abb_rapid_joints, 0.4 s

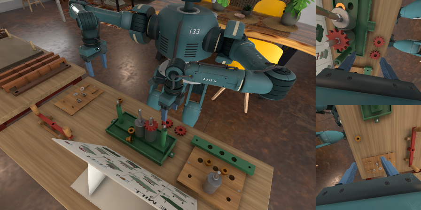R joints 119 77 -103 129 -76 98 -29, 330 -305 1016, 1 0 -100, 99 -16 1, 70. L joints 96 30 -93 113 95 -88 -20, 384 69 949, 1 0 -100, -97 23 -1, 70. Torso joints 362. Base. Camera 846 181 1475, -66 -24 -72, -38 92 5
T_ROB_R: MoveAbsJ [119.0,76.8,-102.7,128.6,-75.7,97.8,-29.0], vmax, fine, tool0;
T_ROB_R: g_MoveTo 70.3;
T_ROB_L: MoveAbsJ [96.3,29.5,-93.1,113.1,94.7,-87.8,-20.2], vmax, fine, tool0;
T_ROB_L: g_MoveTo 70.0;
Set_torso [361.8];
Set_base [0.0,0.0,0.0];

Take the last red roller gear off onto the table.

T_ROB_R: MoveAbsJ [119.2,76.8,-102.5,128.5,-75.4,98.0,-29.0], vmax, fine, tool0;
T_ROB_L: MoveAbsJ [99.7,25.2,-90.6,101.3,99.1,-91.6,-26.6], vmax, fine, tool0;
Set_torso [359.7];
Set_base [-0.1,-0.2,0.0];
